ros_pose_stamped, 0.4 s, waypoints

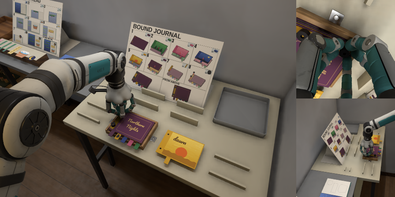R 593 402 51, 0 0 -100, 100 -7 0, 21, tips 0 -18 145, 13 -5 144, 12 12 145, -9 18 146, -15 -11 145. Base. Camera 346 -121 703, 41 56 -72, 78 -62 -3
pose: {position: {x: 0.5934, y: 0.4025, z: 0.0506}, orientation: {x: -0.731, y: -0.683, z: 0.001, w: 0.002}}
gripper: {position: 0.0205}
thumb: {thumb_x: 0.0000, thumb_y: -0.0176, thumb_z: 0.1450}
index: {index_x: 0.0131, index_y: -0.0055, index_z: 0.1441}
middle: {middle_x: 0.0117, middle_y: 0.0122, middle_z: 0.1452}
ring: {ring_x: -0.0094, ring_y: 0.0180, ring_z: 0.1455}
little: {little_x: -0.0154, little_y: -0.0107, little_z: 0.1453}
base: {forward: 0.0000, left: 0.0000, turn_left: 0.000}

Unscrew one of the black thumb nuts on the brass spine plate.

pose: {position: {x: 0.5937, y: 0.4008, z: 0.0552}, orientation: {x: -0.731, y: -0.683, z: 0.001, w: 0.003}}
gripper: {position: 0.0223}
thumb: {thumb_x: 0.0000, thumb_y: -0.0183, thumb_z: 0.1451}
index: {index_x: 0.0151, index_y: -0.0063, index_z: 0.1442}
middle: {middle_x: 0.0124, middle_y: 0.0133, middle_z: 0.1453}
ring: {ring_x: -0.0103, ring_y: 0.0184, ring_z: 0.1456}
little: {little_x: -0.0179, little_y: -0.0116, little_z: 0.1452}
